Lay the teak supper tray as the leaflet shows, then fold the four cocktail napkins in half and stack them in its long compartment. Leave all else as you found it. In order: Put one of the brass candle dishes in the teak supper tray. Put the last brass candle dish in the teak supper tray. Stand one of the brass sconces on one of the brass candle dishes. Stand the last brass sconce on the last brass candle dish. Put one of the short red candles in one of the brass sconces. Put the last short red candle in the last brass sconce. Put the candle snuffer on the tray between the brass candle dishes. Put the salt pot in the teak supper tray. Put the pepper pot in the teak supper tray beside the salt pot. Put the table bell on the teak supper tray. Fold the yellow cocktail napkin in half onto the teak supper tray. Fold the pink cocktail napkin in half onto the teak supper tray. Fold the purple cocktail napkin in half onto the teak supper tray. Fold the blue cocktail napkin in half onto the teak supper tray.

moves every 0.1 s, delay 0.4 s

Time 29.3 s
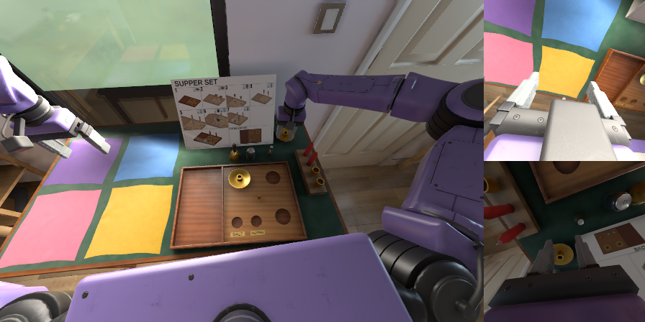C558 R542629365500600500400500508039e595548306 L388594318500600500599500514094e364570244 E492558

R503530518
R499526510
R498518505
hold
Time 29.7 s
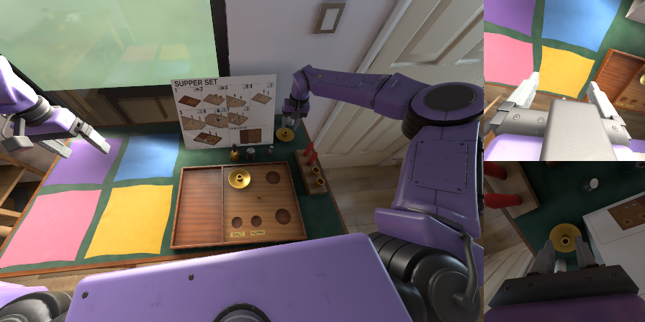C558 R550634380500600499401500511039e589554311 L388594318500600500599500514094e364570244 E492558

R500504501
hold
hold
R500505500
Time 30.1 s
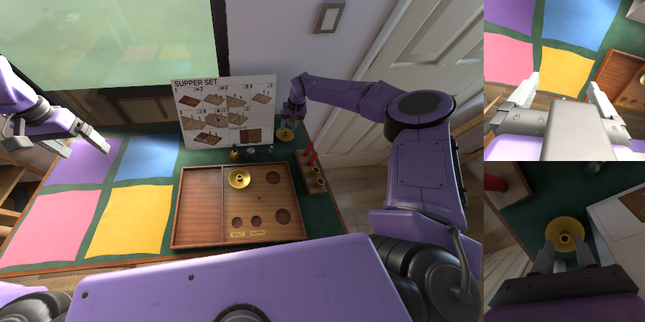C558 R551643385500600500401500512039e586559314 L388594318500600500599500514094e364570244 E492558

R500511500
R500517500
R500520500
R500519500
R500516500
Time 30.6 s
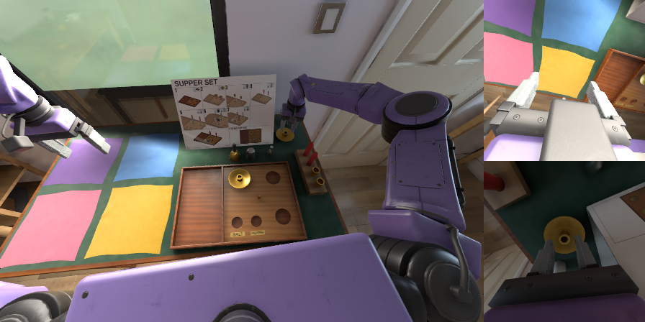C558 R551644385500600500401500512039e585560314 L388594318500600500599500514094e364570244 E492558

R500511500
hold
hold
hold
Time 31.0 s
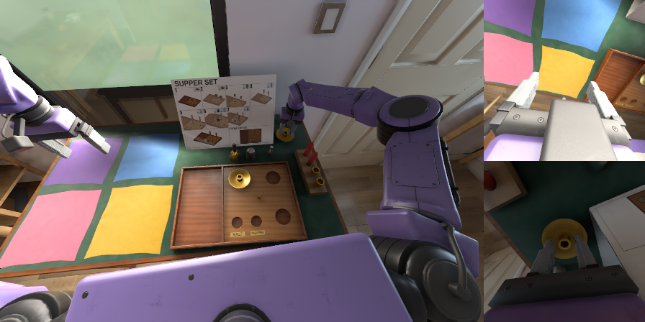C558 R551649385500600500401500512039e585563315 L388594318500600500599500514094e364570244 E492558

hold
R500500500500500500460
hold
hold
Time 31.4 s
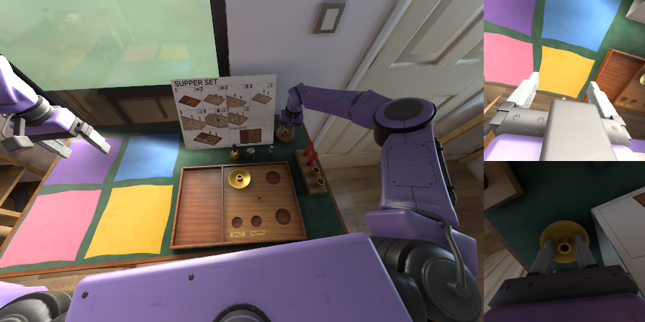C558 R551652385500600500401500512039e584564315 L388594318500600500599500514094e364570244 E492558

hold
hold
hold
R500491500
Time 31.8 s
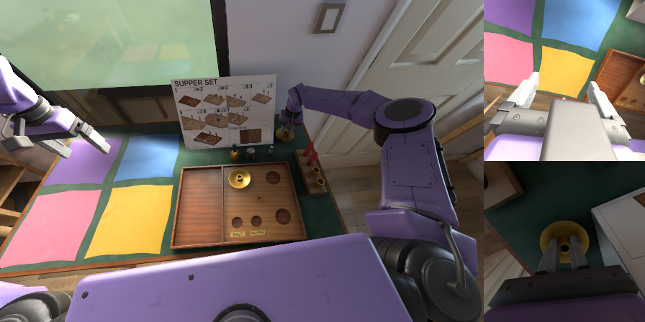C558 R551652385500600500401500512023e584565315 L388594318500600500599500514094e364570244 E492558

R500482500
R500469498
R499460493
R499453484500499500500
R498452473
R495457462499498500500
R490465453499497500500
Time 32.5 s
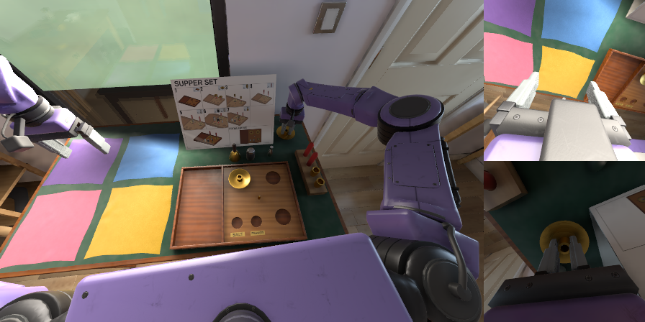C558 R551647385500600500401500512023e585562315 L388594318500600500599500514094e364570243 E492558

R483477446499495500500
R477487443499494500500
R474494442499493500500
R472498442499493500500
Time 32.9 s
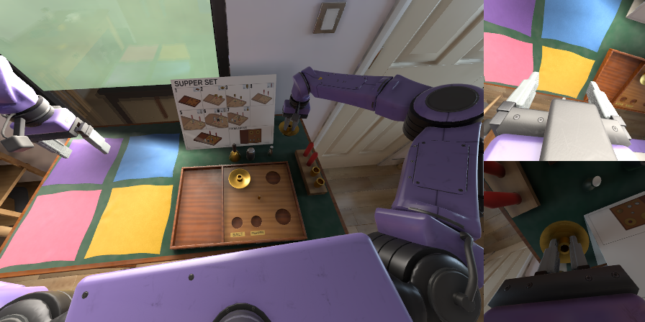C558 R550633377500600501401500510023e591554310 L388594318500600500599500514094e364570244 E492558

R472500441500493500500
R472501441500493500500
R474505440499494500500
R477509441499494500500
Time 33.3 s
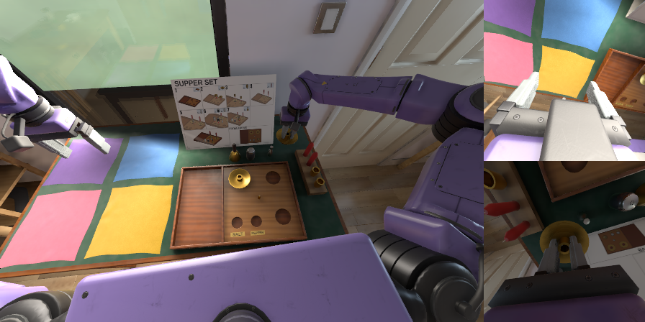C558 R543629361500600500400500504023e598548304 L388594318500600500599500514094e364570244 E492558

R481518444499495500500
R486525450500496500500
R491532463
R494535476
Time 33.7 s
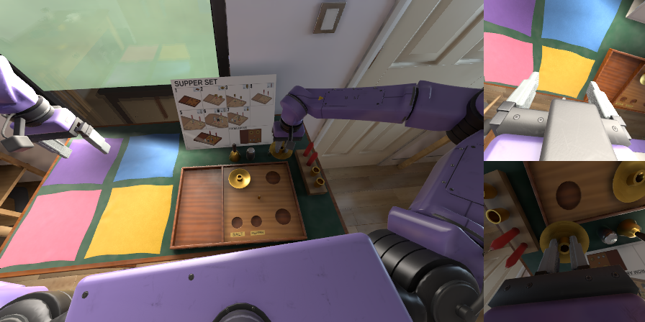C558 R535629343500600501400500497023e601546300 L388594318500600500599500514094e364570244 E492558

R497533488499499501500
R498528495
R500518498
hold
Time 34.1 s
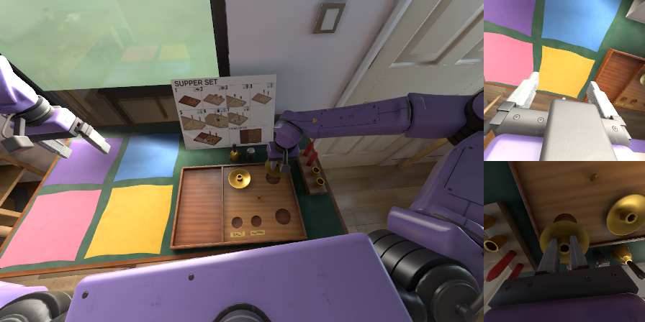C558 R530637329500600501400501493023e602547300 L388594318500600500599500514094e364570244 E492558

hold
hold
hold
R500504500
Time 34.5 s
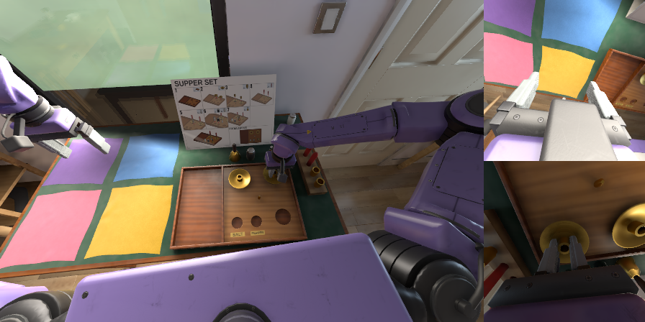C558 R530646327500600500400500493023e600551303 L388594318500600500599500514094e364570244 E492558

R500508500
R500512500
R500513500
hold
hold
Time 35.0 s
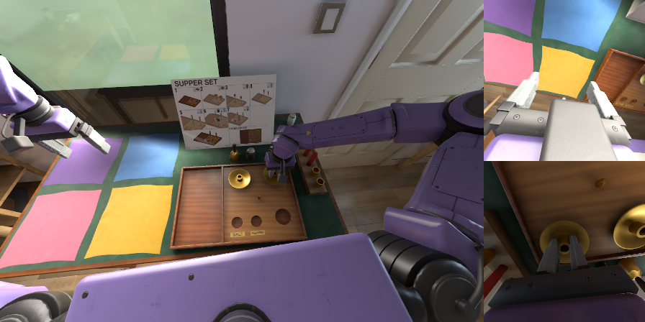C558 R530647327500600500400500493023e600551303 L388594318500600500599500514094e364570244 E492558

hold
R500501500
hold
hold
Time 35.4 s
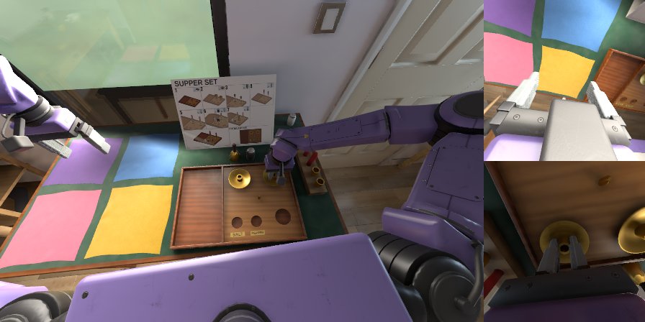C558 R530650327500600500400500493023e599553304 L388594318500600500599500514094e364570244 E492558

R500501500500500500526
hold
hold
hold
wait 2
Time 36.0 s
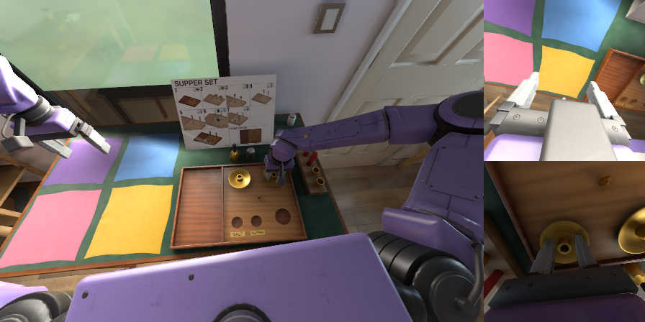C558 R530650327500600500400500493047e599553305 L388594318500600500599500514094e364570244 E492558

R500493500
R500484500
R500473499
R502466499
R511462495500501500500
R521462491500502500500
R535469485500504499500
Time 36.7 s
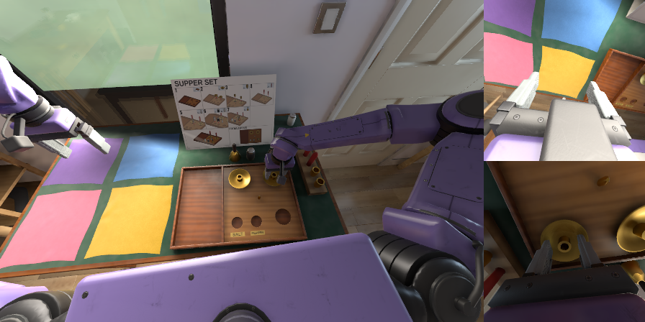C558 R530648327500600500400500493048e600552304 L388594318500600500599500514094e364570244 E492558

R544477481500505499500
R551485479500505499500
R553489479500505500500
R555493482499504500500
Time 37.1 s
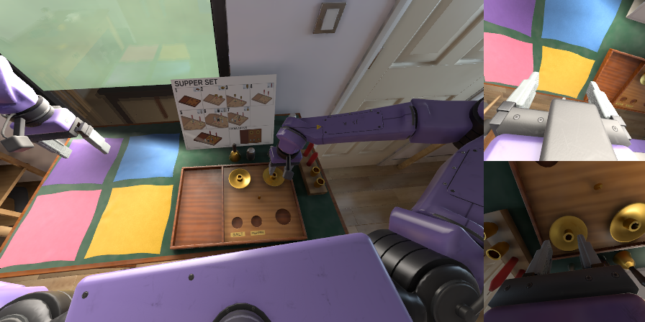C558 R534637325500600500400500494048e604548299 L388594318500600500599500514094e364570244 E492558

R555496486
R553501492e528583441
R550505495e514584447
R543512498
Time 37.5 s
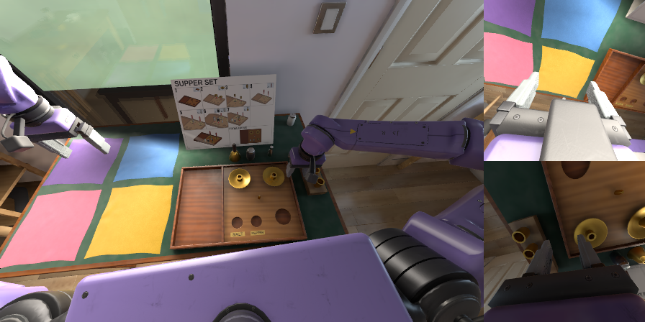C558 R549631320500600501400500499048e618552283 L388594318500600500599500514094e364570244 E492558

R536517498
R524520499
R513520499500501498500
R506515499
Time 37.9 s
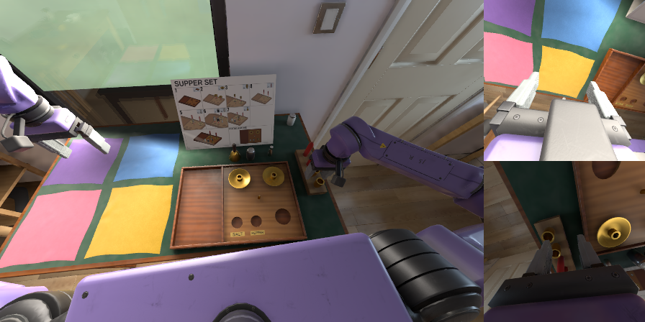C558 R564631317498600501400498500048e628575264 L388594318500600500599500514094e364570244 E492558

hold
hold
hold
hold
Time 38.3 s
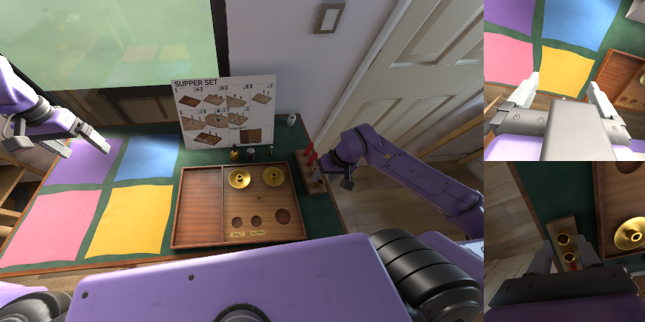C558 R572637317499600500400499501048e628587255 L388594318500600500599500514094e364570244 E492558

R500506501
R500513501
R500519501
R501522500
R501522500
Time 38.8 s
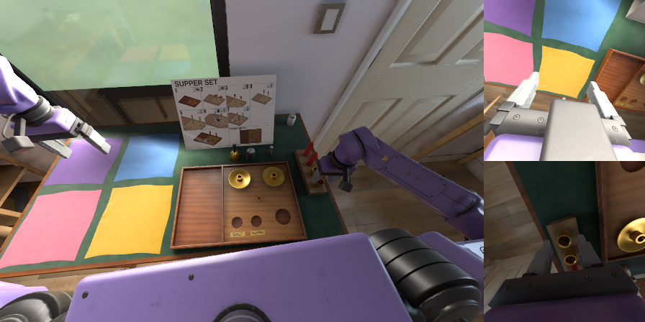C558 R572638317500600500400500501048e628587254 L388595318500600500599500514094e364570244 E492558

R501519500
R500513500
hold
hold
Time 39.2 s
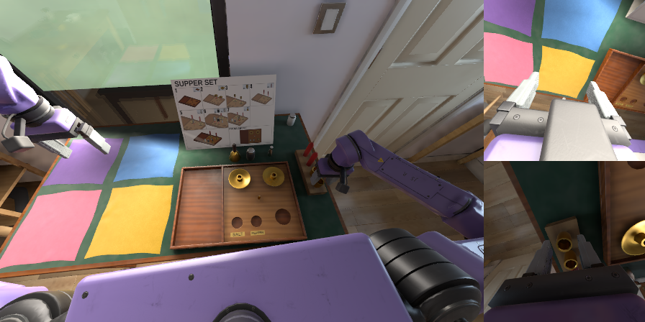C558 R572643317500600500400500501048e628587255 L388595318500600500599500514094e364570244 E492558

hold
hold
R500500500500500500460
R500500500500500500460
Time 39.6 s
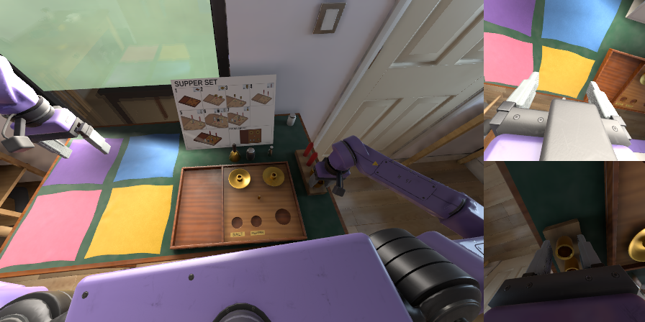C558 R572648317500600500400500501048e628587255 L388594318500600500599500514094e364570244 E492558

R500500500500500500460
R500500500500500500490
R500500500500500500490
R500500500500500500490
hold
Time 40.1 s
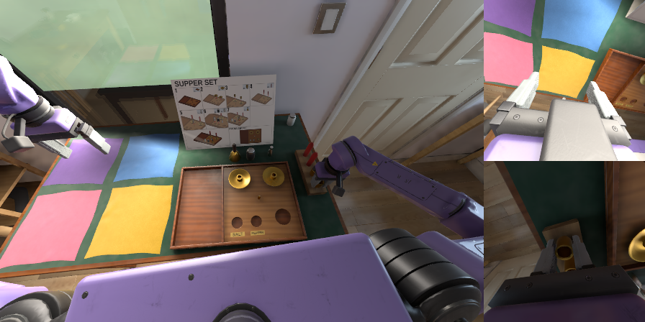C558 R572648317500600500400500501029e628587255 L388595318500600500599500514094e364570244 E492558

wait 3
R500492500
R500483500
R499472500
R497465500
R486463500
R472465500500499500500
R458472501
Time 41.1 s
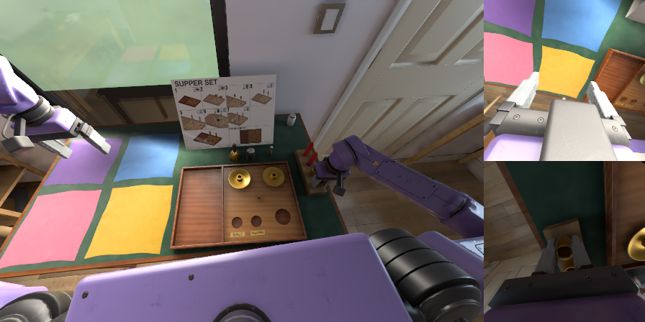C558 R572646317500600500400500501029e628587254 L388595318500600500599500514094e364570244 E492558

R450480502500498500500e487420555
R444487503e475415560
R440493504499498501500e466429561
R438497505e458444560
